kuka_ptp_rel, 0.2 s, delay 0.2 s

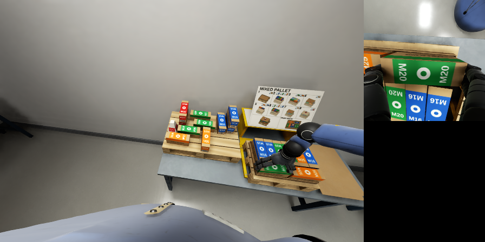R joints 88 68 -122 117 -65 -22 44, 536 -498 183, 1 -14 -99, -5 99 -14, 152, tips 0 -102 170, 15 98 173, -15 98 173. Torso joints 903. Base. Camera 131 6 995, 63 13 -76, 20 -98 -1

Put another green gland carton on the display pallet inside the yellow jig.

PTP_REL {A1 1.02, A2 0.55, A3 0.56, A4 1.02, A5 -1.55, A6 0.50, A7 0.67}
SET_thumb({thumb_x 0.0, thumb_y -4.4, thumb_z -3.2})
SET_index({index_x 0.0, index_y 4.5, index_z -3.0})
SET_middle({middle_x 0.0, middle_y 5.3, middle_z -3.6})
